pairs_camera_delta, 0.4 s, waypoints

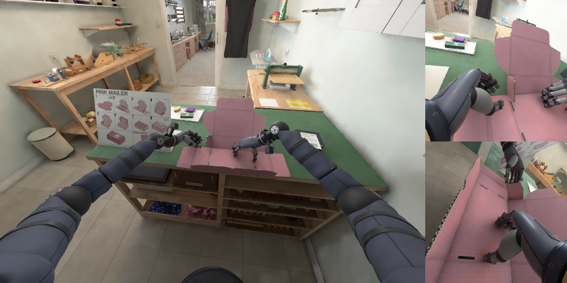R 158 80 710, -1 73 68, -92 -27 28, 78, tips 15 -2 124, 20 91 125, 4 91 125, -13 93 122, -27 93 108. L -69 9 738, 79 47 40, -2 67 -74, 27, tips 15 -27 124, 21 -71 125, 4 -68 125, -12 -67 122, -28 -69 110. Base. Head 2 42. Camera 549, 0 -75 -67

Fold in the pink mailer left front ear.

R: position x=+2 y=+16 z=+12 rotation rx=-0.9 ry=+0.0 rz=-0.4 grip=-15 thumb thumb_x=+0 thumb_y=+6 thumb_z=+1 index index_x=+1 index_y=+0 index_z=+0 middle middle_x=+0 middle_y=+1 middle_z=+1 ring ring_x=+0 ring_y=+0 ring_z=+0 little little_x=+0 little_y=+1 little_z=-1 | L: position x=-14 y=-1 z=+4 rotation rx=-0.2 ry=-1.0 rz=+1.4 grip=-1 thumb thumb_x=+0 thumb_y=+0 thumb_z=+0 index index_x=+0 index_y=+3 index_z=+0 middle middle_x=+0 middle_y=+0 middle_z=+0 ring ring_x=+0 ring_y=+0 ring_z=+0 little little_x=+0 little_y=+1 little_z=+0 | base forward=+0 left=+0 turn_left=+0.0 | head pan=-0.1 tilt=+0.0
